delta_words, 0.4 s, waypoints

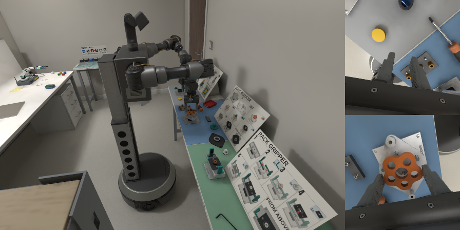R 118 723 1163, 0 100 0, -100 0 -4, 71. L 84 702 1459, 0 100 0, 67 0 -74, 29. Base. Camera 818, -2 55 84, 100 4 0

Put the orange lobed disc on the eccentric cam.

R down 17 away 11 ccw 5 close 10 L down 1 tipaway 0 B500500500
